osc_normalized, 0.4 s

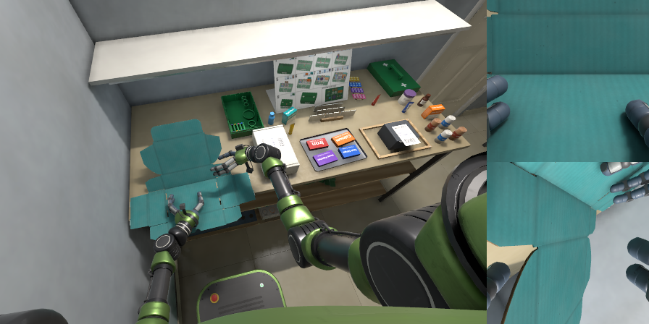R 601 -26 892, 11 90 -42, -83 32 47, 94, tips 0 -56 145, 12 55 146, -12 55 146. L 519 134 818, 95 2 -32, -1 -100 -9, 94, tips 0 56 146, 12 -55 146, -12 -55 147. Base. Head -13 58. Camera 98 -15 1707, 51 -12 -85, -23 -97 0

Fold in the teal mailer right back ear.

[-0.093, -0.054, -0.155, -0.042, -0.033, 0.056, -0.49, 0.000, 0.000, 0.000, 0.000, 0.000, 0.000, 0.000, 0.000, 0.000, -0.001, 0.000, 0.003, 0.000, 0.000, 0.000, -0.53, 0.000, 0.000, 0.000, 0.000, 0.000, 0.000, 0.000, 0.000, 0.000, 0.000, 0.000, 0.000, 0.000, 0.000]
